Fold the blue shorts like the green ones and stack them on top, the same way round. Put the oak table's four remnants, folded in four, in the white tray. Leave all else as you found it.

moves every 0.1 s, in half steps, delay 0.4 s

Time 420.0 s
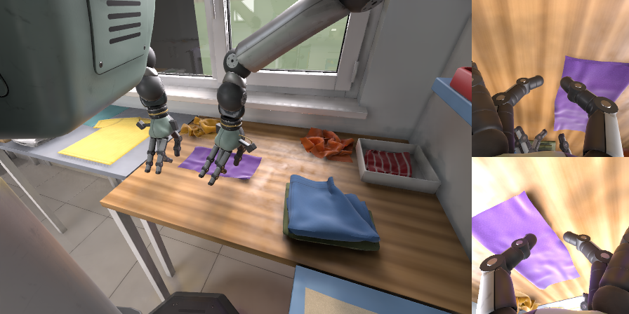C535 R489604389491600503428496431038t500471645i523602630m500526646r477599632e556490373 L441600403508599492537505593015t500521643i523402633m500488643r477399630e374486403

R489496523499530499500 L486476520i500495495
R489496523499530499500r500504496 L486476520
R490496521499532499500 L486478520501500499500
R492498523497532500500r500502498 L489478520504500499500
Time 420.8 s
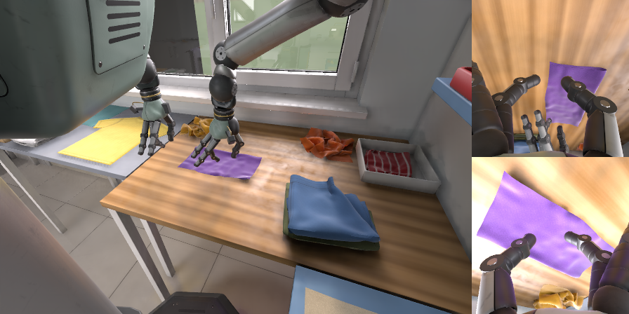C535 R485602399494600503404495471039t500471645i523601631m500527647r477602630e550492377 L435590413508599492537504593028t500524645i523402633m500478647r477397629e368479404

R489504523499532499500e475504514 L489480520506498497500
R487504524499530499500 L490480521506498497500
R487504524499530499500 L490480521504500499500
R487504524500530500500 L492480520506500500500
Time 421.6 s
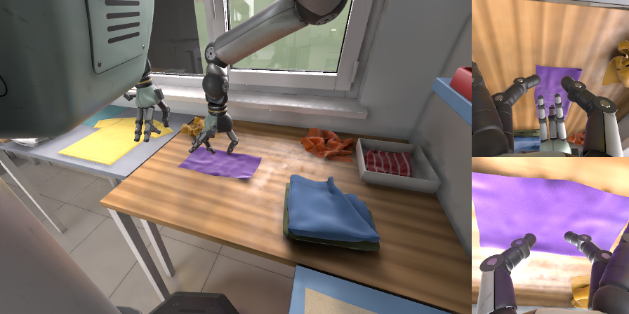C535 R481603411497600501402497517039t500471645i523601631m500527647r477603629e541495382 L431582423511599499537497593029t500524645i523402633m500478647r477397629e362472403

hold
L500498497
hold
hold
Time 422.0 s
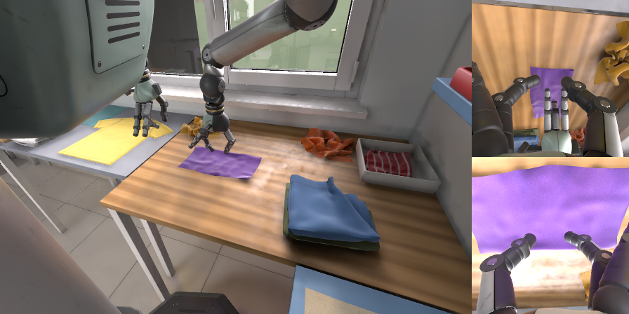C535 R479605415498600500407498535039t500471645i523601631m500527647r477603629e537497383 L429578427512599502537494593029t500524645i523402633m500478647r477397629e360470402

hold
R501498499
hold
hold
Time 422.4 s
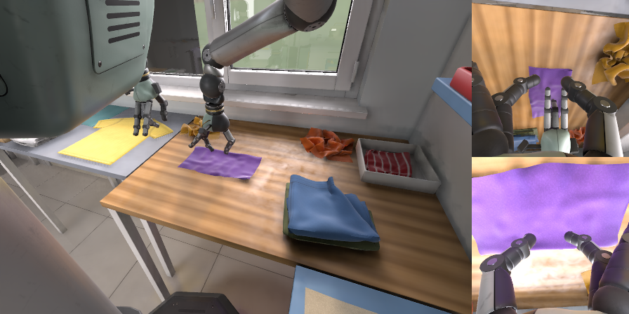C535 R479605415497600501407497537039t500471645i523601631m500527647r477603629e537498383 L429578427513599503536493593029t500524645i523402633m500478647r477397629e359470402

hold
R499510499
R496524499
R494534497
R494536497
R496530499
R497522497
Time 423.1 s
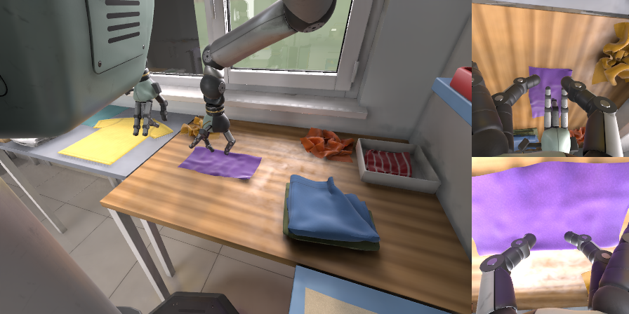C535 R479607415497600501407497537039t500471645i523601631m500527647r477603629e537498383 L429578427512599503536493593029t500524645i523402633m500478647r477397629e359470402

R500512497
R500508497
hold
R500508497
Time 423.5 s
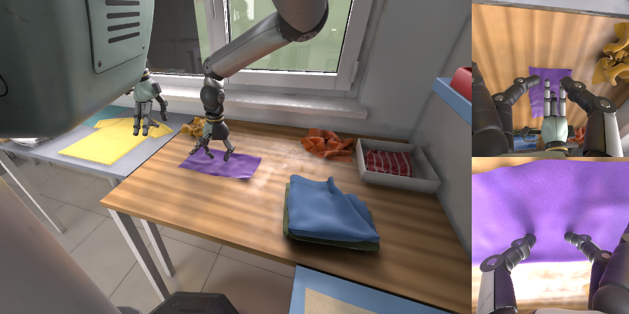C535 R478614415497600500407497537039t500471645i523601631m500527647r477603629e534502383 L429578427512599503536493593029t500524645i523402633m500478647r477397629e359470402

hold
Rm500501500
Rt500509500i500504496m500491500r500501499
Rt500519499m500487499
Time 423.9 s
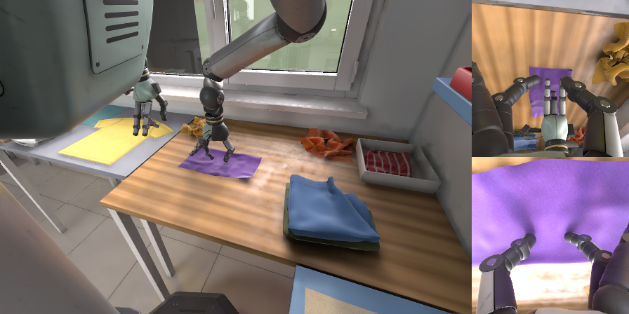C535 R478614415498600500407498537039t500470645i523601631m500527646r477603629e533503383 L429578427513599503536493593029t500524645i523402633m500478647r477397629e359470402

Rm500487498
R499508496t500519497m500487497
Rt500515497m500487497
Rm500488497
Rm500490497
hold
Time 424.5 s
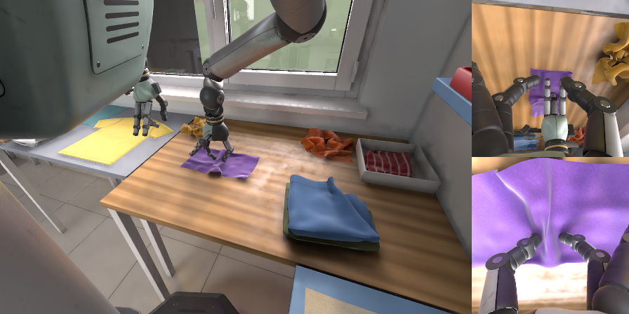C535 R478614415498600500407498537017t500482644i523602630m500517646r477603628e533503383 L429578427513599503536493593029t500524645i523402633m500478647r477397629e359470402

hold
hold
R500502497
R500498497
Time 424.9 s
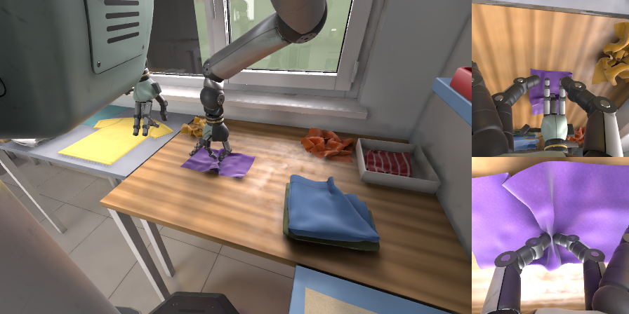C535 R478615415498600501407498537001t500492643i523602630m500511645r477604628e533503383 L429578427513599503536493593029t500524645i523402633m500478647r477397629e359470402

R500486497
R500474497
R500462497503500500500e508476506
R500454497
R504442499504500501500
R506432500506500500500
R510428501506500500500
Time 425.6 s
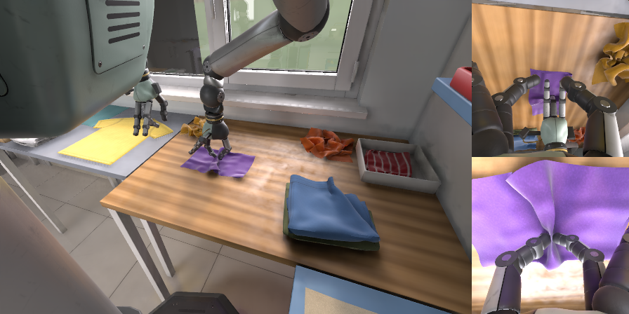C535 R478612415497600501407497537000t500492643i523602630m500510645r477604628e535502383 L429578428513599503536493593029t500524645i523402633m500478647r477397629e359470402

R511428500504500501500
R513426501506500500500
R516426501507502499500e521458499
R523428500506502500500e528448494
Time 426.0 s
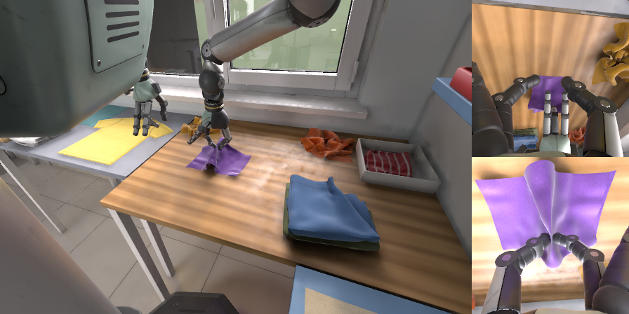C535 R478600416497600504407496536000t500492643i523602630m500510645r477604628e540495383 L429578427513599503536493593029t500524645i523402633m500478647r477397629e359470402

R525430500506500500500e527442493
R523442500506500500500e521448493
R517458500e513458496
R508478500501500499500e503478500
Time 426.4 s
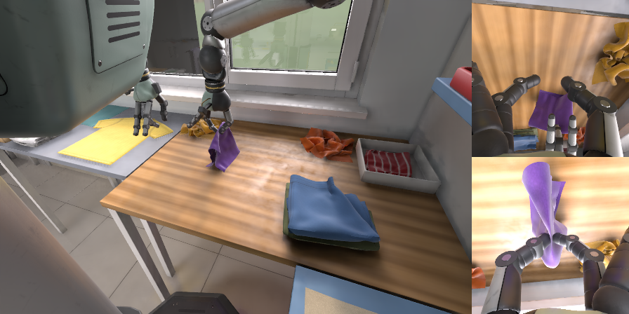C535 R481584417497600509407494537000t500492643i523602630m500510645r477604628e546487381 L429578427512599503536493593029t500524645i523402633m500478647r477397629e359470402

Re497490503
R499498499
hold
hold
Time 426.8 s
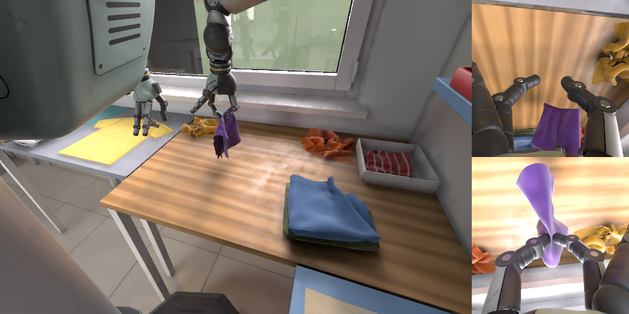C535 R486572417497599513407492536000t500492643i523602629m500510645r477604628e551475379 L429578427512599503536493593029t500524645i523402633m500478647r477397629e359470402

hold
hold
hold
hold
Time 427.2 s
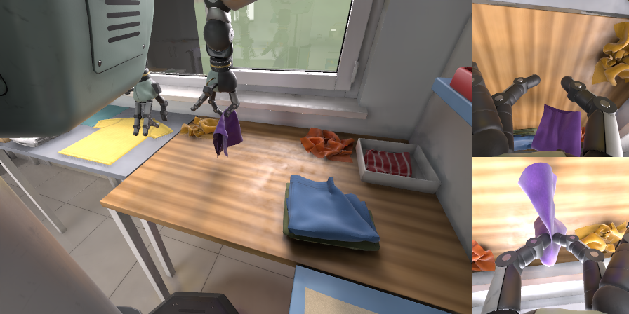C535 R487571417497599513407493536000t500492643i523602629m500510645r477604628e551474380 L429578427512599503536493593029t500524645i523402633m500478647r477397629e359470402

hold
hold
hold
hold
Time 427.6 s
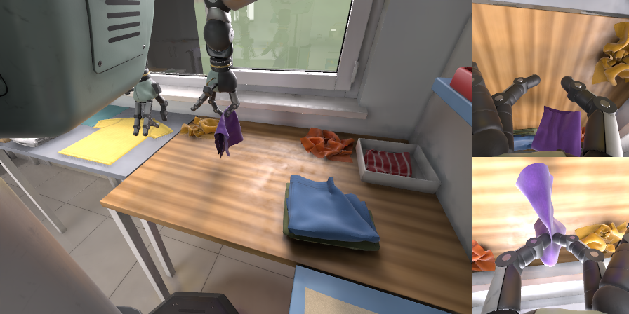C535 R487571417497599513407493536000t500492643i523603629m500510645r477604628e551474380 L429578427512599503536493593029t500524645i523402633m500478647r477397629e359470402

hold
hold
hold
hold
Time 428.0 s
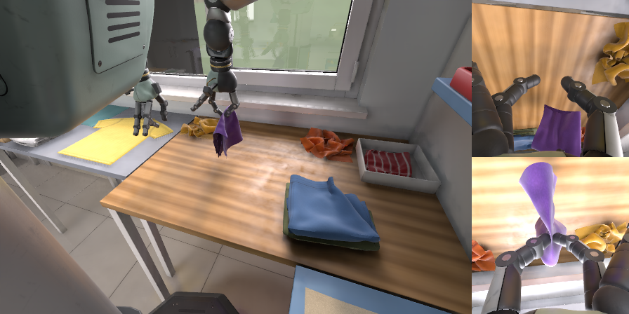C535 R487571417497599513407493536000t500492643i523603629m500510645r477604628e551474380 L429578427512599503536493593029t500524645i523402633m500478647r477397629e359470402

hold
hold
hold
hold
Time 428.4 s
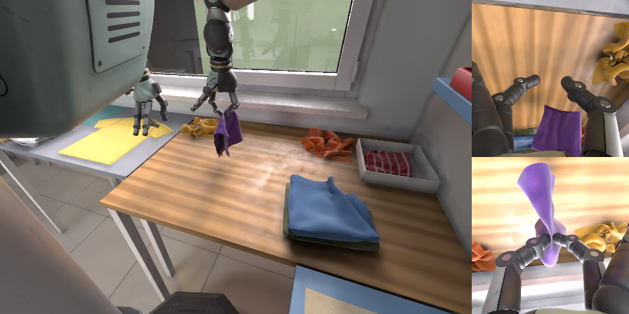C535 R487571417497599513407493536000t500492643i523603629m500510645r477604628e551474380 L429578427512599503536493593029t500524645i523402633m500478647r477397629e359470402

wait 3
R517494497501506501500
R537488494501514501500
R561484493503522500500
R576482491503528500500
R582480491503530500500
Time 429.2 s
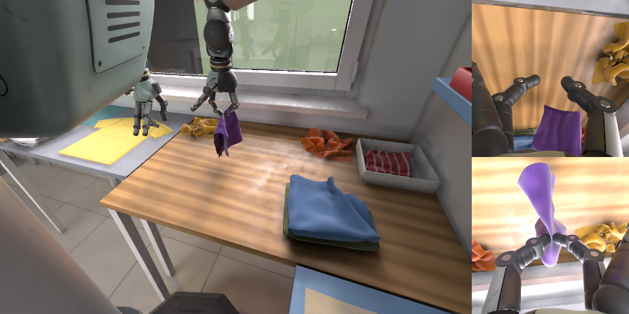C535 R487571417497599513407493536000t500492643i523603629m500510645r477604628e551474380 L429578427512599503536493593029t500524645i523402633m500478647r477397629e359470402

R581480493504530499500
R579482494504530499500
R582484494503532500500
R581486493503530500500e535490453
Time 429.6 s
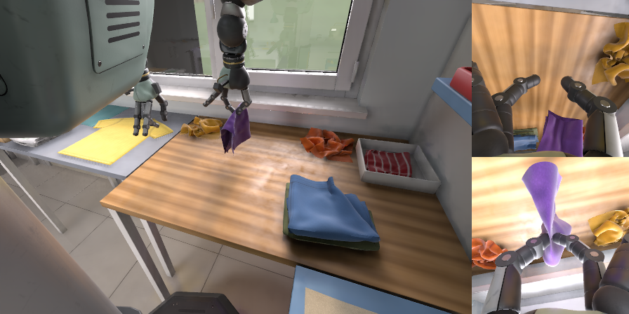C535 R499568417499599515414492550000t500492643i523603629m500510645r477604628e560473372 L429578427513599503536493593029t500524645i523402633m500478647r477397629e359470402

R581486493504530499500e532486456
R581488493504530499500e528494455
R579490494504530499500
R582492494503532500500
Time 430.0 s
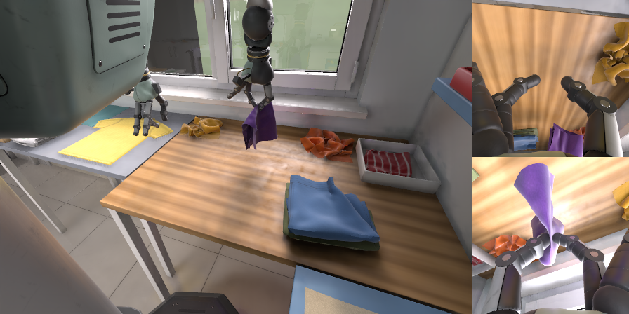C535 R517565416503598517427490568000t500492643i523603629m500510645r477604628e570472361 L429578427512599503536493593029t500524645i523402633m500478647r477397629e359470402

R581492493503530500500
R581496493504528499500
R582498494504528499500
R585498497504528499500
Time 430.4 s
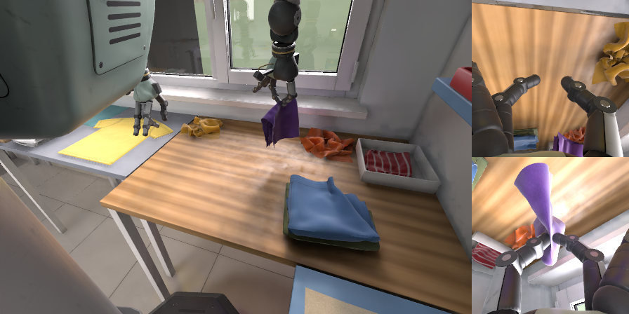C535 R535562415508598519445489583000t500492643i523603629m500510645r477604628e577470350 L429578427512599503536493593029t500524645i523402633m500478647r477397629e359470402

R586498498504528499500
R586500498504526499500
R588500497506528497500e508496480
R585500497506528497500
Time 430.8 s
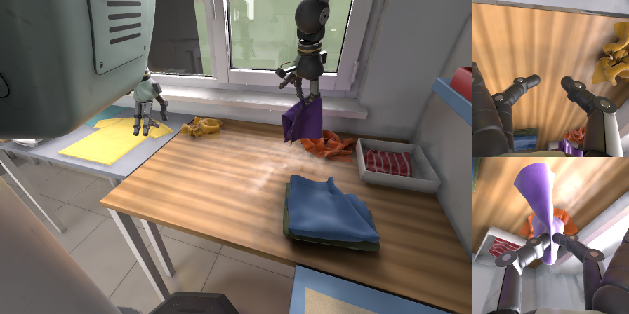C535 R554562414512597519464486592000t500492643i523603629m500510645r477604628e582471340 L429578427512599503536493593029t500524645i523402633m500478647r477397629e359470402

R586500498506526497500
R583502496504526499500
R579502497506526500500
R578502496506528500500
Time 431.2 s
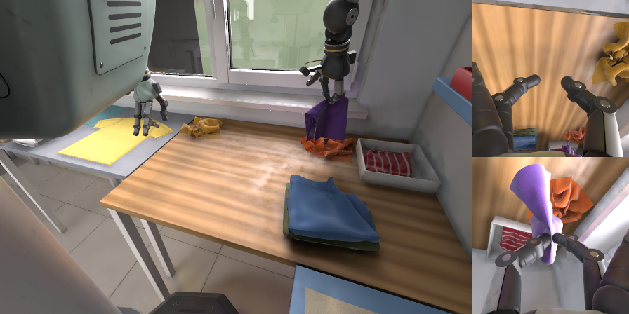C535 R573562414517597519484484597000t500492643i523603629m500510645r477604628e584471334 L429578427512599503536493593029t500524645i523402633m500478647r477397629e359470402

R575502493504526499500
R569502493504524499500
R564504493504522499500
R559504491506516500500
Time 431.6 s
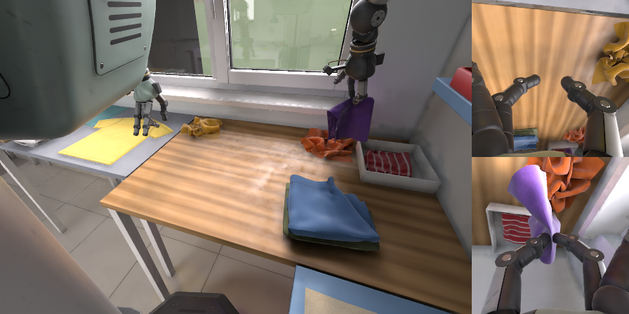C535 R593563414521596518504480598000t500492643i523603629m500510645r477604628e585471330 L429578427512599503536493593029t500524645i523402633m500478647r477397629e359470402

R558506490506512500500
R555510487506510500500
R549512490507508501500e500502506
R547512490506508500500e499500510
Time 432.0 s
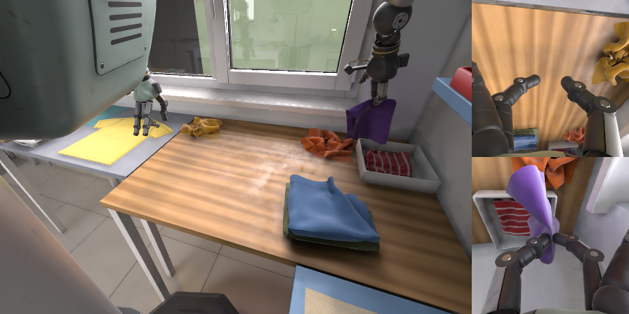C535 R610565412525595517523477595000t500492643i523603629m500510645r477604628e585472330 L429578427512599503536493593029t500524645i523402633m500478647r477397629e359470402

R544512490504508501500
R533510490504506501500
R521506490503506500500
R510502493503504500500
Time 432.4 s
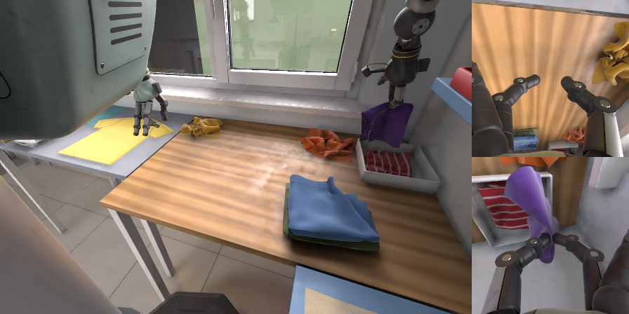C535 R621567411525595518530474592000t500492643i523603629m500510645r477604628e585473329 L429578427512599503536493593029t500524645i523402633m500478647r477397629e359470402

hold
hold
hold
hold
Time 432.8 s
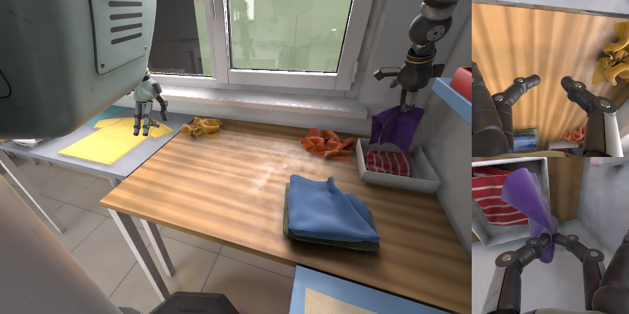C535 R629570409525595519535472590000t500492643i523603629m500510645r477604628e585474330 L429578427512599503536493593029t500524645i523402633m500478647r477397629e359470402

hold
R496496499
hold
R496496499
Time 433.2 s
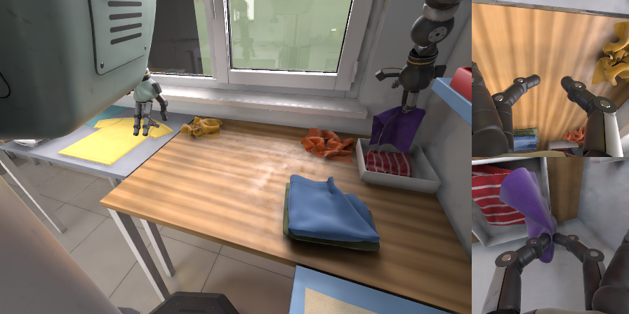C535 R630570409525595520535472589000t500492643i523603629m500510645r477604628e585474330 L429578427512599503536493593029t500524645i523402633m500478647r477397629e359470402

hold
hold
hold
hold
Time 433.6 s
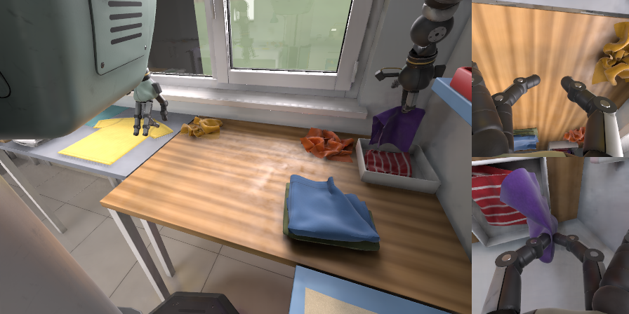C535 R629570409525595520535472589000t500492643i523603629m500510645r477604628e585474330 L429578427512599503536493593029t500524645i523402633m500478647r477397629e359470402

hold
hold
hold
hold
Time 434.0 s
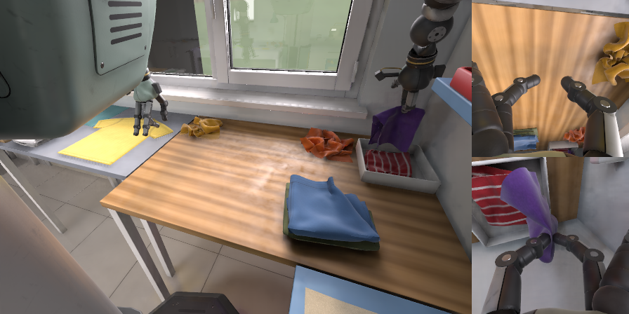C535 R629570409525595520535472589000t500492643i523603629m500510645r477604628e585474330 L429578427512599503536493593029t500524645i523402633m500478647r477397629e359470402

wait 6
R496506496
R496518493503500497500
R494530492504500496500
R493538484504500496500
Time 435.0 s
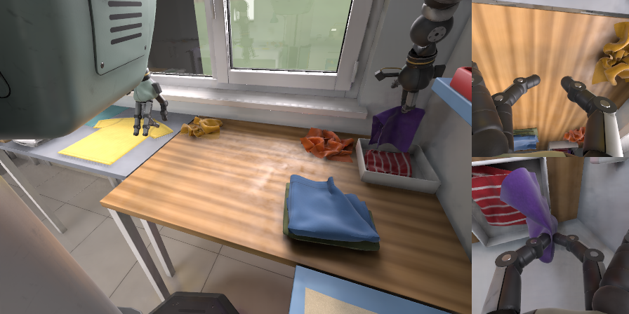C535 R629570409525595520535472589000t500492643i523603629m500510645r477604628e585474330 L429578427512599503536493593029t500524645i523402633m500478647r477397629e359470402

R489540477504502496500
R486538469504502496500
R484536465503500497500
R484536465
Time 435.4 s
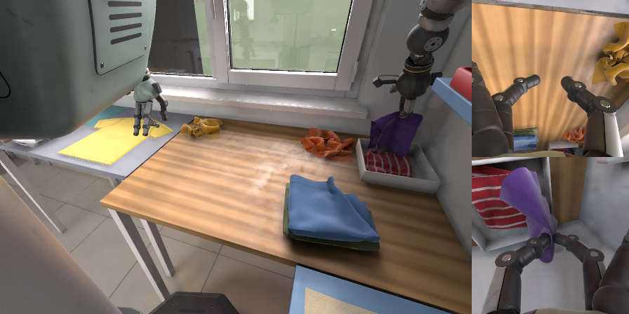C535 R629576408527594522535470589000t500492643i523603629m500510645r477604628e585475329 L429578427512599503536493593029t500524645i523402633m500478647r477397629e359470402

R484536465499500499500
R484534465496500501500
R484532465494500503500
R484530465494500503500
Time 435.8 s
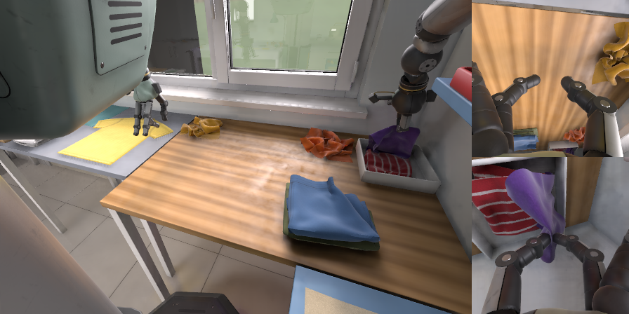C535 R626584401530593523534467588000t500492643i523603629m500510645r477604628e586477324 L429578427512599503536493593029t500524645i523402633m500478647r477397629e359470402

R484528462493500504500
R484526462490500507500
R486526466490500507500
R487526473489498506500
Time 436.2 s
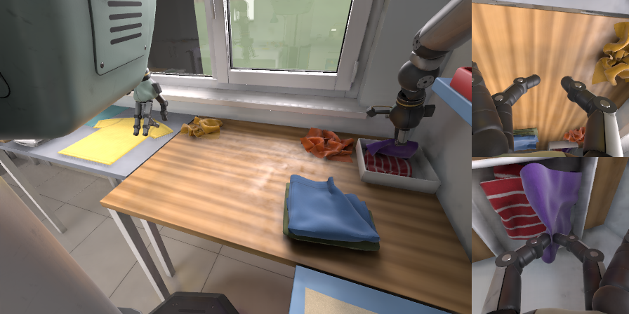C535 R623592394529594520535470589000t500492643i523603629m500510645r477604628e586478322 L429578427512599503536493593029t500524645i523402633m500478647r477397629e359470402

R490526476489500503500
R490524482489500503500
R496522490489500503500
R499518499490500501500e489514542
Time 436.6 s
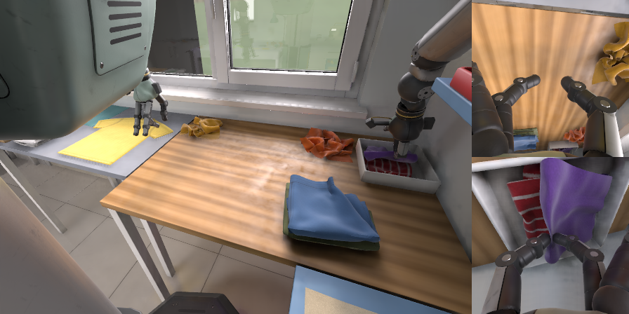C535 R620599386524596514536478591000t500492643i523603629m500510645r477604628e586479322 L429578427512599503536493593029t500524645i523402633m500478647r477397629e359470402

R499514501e492512537
R499506504497500500500
R499502501
R499498499
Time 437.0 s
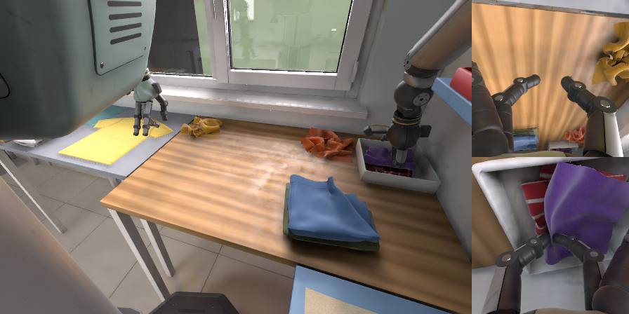C535 R619605383522597505536487592000t500492643i523603629m500510645r477604628e585482327 L429578427512599503536493593029t500524645i523402633m500478647r477397629e359470402

hold
hold
Rt500495502m500506502
hold
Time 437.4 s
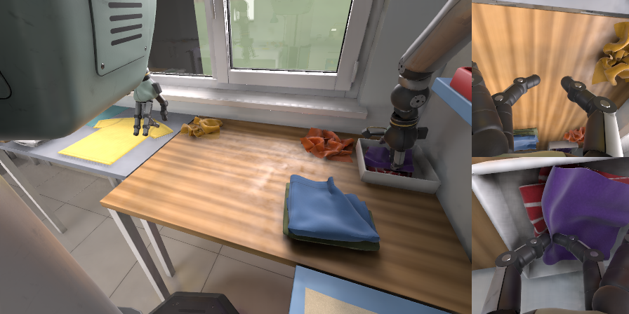C535 R619607384522598503536489593000t500492643i523603629m500510645r477604628e583483331 L429578427512599503536493593029t500524645i523402633m500478647r477397629e359470402

hold
hold
Rt500499500
Rm500501500
hold
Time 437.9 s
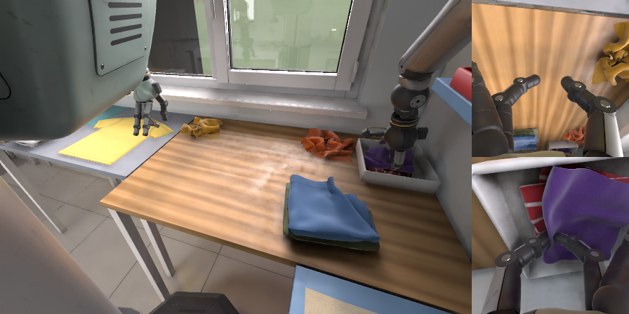C535 R619607384522598503536489593006t500490645i523603629m500513646r477604628e583483331 L429578427512599503536493593029t500524645i523402633m500478647r477397629e359470402

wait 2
R499490499
R499482499
R499468504494500500500
R500460508489500500500
R500468520484500501500
R500480528482502504500
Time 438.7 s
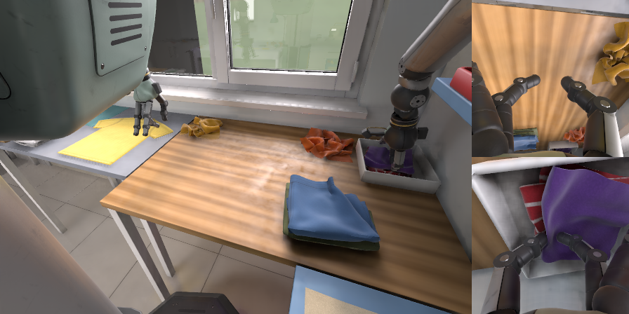C535 R619606384522598503536489593011t500487645i523603629m500516647r477604628e583483331 L429578427512599503536493593029t500524645i523402633m500478647r477397629e359470402

R501488533482502504500
R501494527486500506500
R499496513
hold
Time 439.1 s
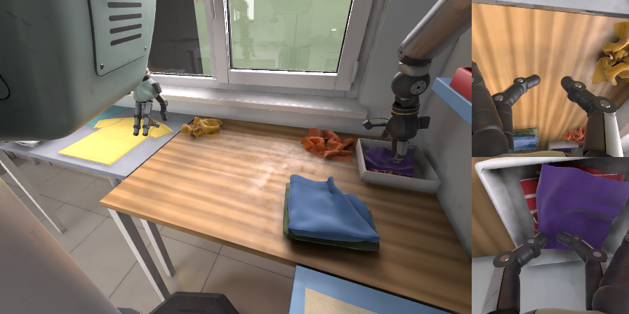C535 R620600386521598496536496593011t500487645i523603629m500516647r477604628e583482335 L429578427512599503536493593029t500524645i523402633m500478647r477397629e359470402

hold
hold
R490484501503496497500
R482470504507492496500
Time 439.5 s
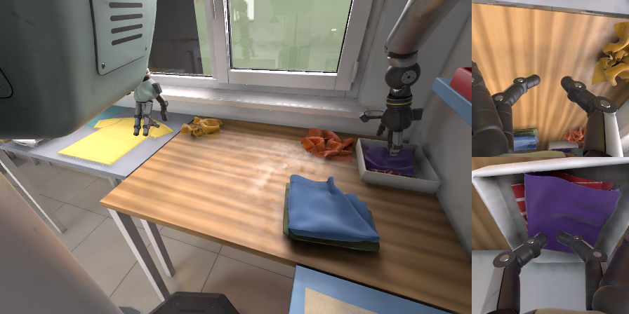C535 R620599392517598487536506593011t500487645i523603629m500516647r477604628e577486348 L429578428512599503536493593029t500524645i523402633m500478647r477397629e359470402

R472454506513488496500
R462446507517484497500
R458452509516480499500
R456468510511478497500
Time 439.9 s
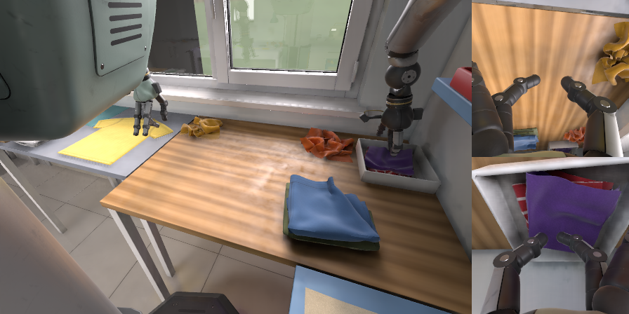C535 R620598392518598488535505593011t500487645i523603629m500516647r477604628e577484347 L429578427512599503536493593029t500524645i523402633m500478647r477397629e359470402

R452478514507472499500
R449482514503468500500
R448484513501468501500
R445486513501468501500e501490499
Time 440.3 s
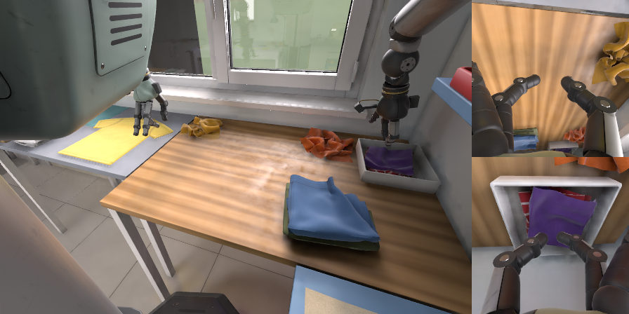C535 R613588394521598500524494597011t500487645i523603629m500516647r477604628e584477333 L429578427512599503536493593029t500524645i523402633m500478647r477397629e359470402

R445488510501466501500
R443488511501466501500
R446492511501468501500
R446494514501468501500
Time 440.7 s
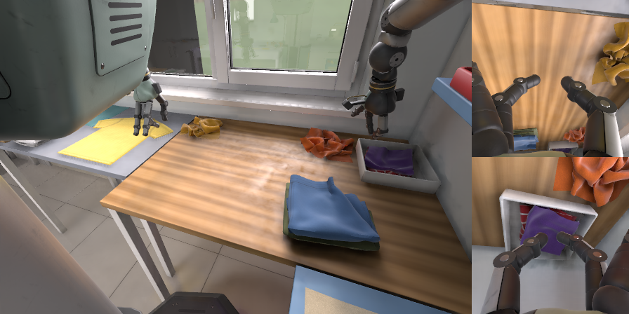C535 R602584398521597508502491600011t500487645i523603629m500516647r477604628e585476328 L429578428512599503536493593029t500524645i523402633m500478647r477397629e359470402

R449496514501468501500
R452496514500466500500
R452496514500466500500
R455498514500468500500
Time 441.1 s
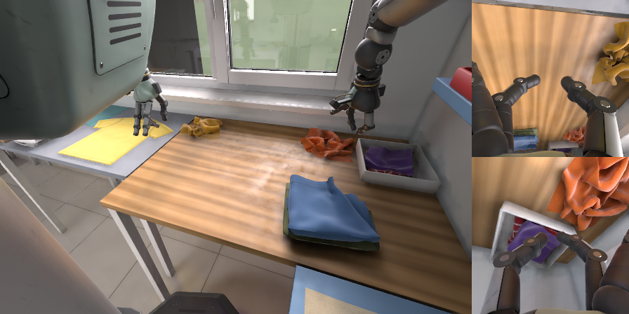C535 R590582401517598514477490597011t500487645i523603629m500516647r477604628e585474326 L429578427512599503536493593029t500524645i523402633m500478647r477397629e359470402

R455502514499468501500
R456502516499468501500
R456504516500466500500
R459506513499468499500
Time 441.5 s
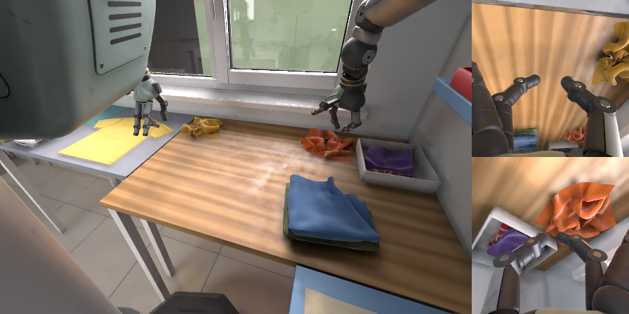C535 R580582405512598518454489588011t500487645i523603629m500516647r477604628e585474328 L429578427512599503536493593029t500524645i523402633m500478647r477397629e359470402

R467506510499474499500e492500528
R476504507500480500500e494496520
R486500503
hold
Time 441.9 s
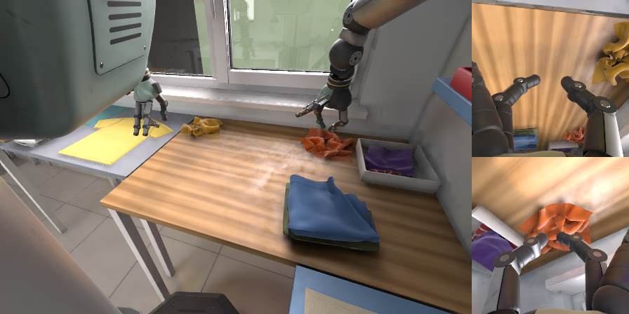C535 R570583408507598520433490574011t500487645i523603629m500516647r477604628e584475332 L429578427512599503536493593029t500524645i523402633m500478647r477397629e359470402

R497498497500500500500
hold
R499498499
R497498503499494499500
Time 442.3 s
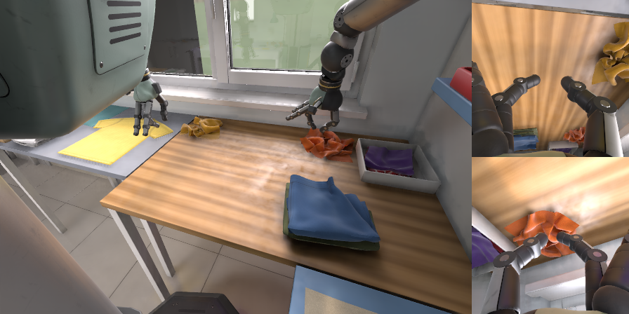C535 R565585410504598520423490563011t500487645i523603629m500516647r477604628e583475335 L429578427512599503536493593029t500524645i523402633m500478647r477397629e359470402

R494500506499486499500
R492506509500476497500
R490510513500470497500
R489512514499468496500
R490516513499466496500
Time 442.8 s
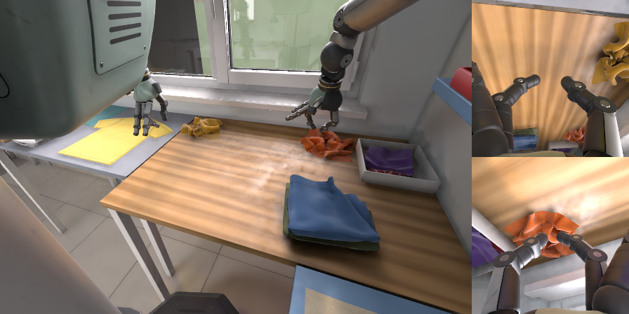C535 R565585411504598520422491562011t500487645i523603629m500516647r477604628e583475336 L429578427512599503536493593029t500524645i523402633m500478647r477397629e359470402

R492518511499466496500
R493518513500468497500
R494520511500468497500
R494524508499466496500
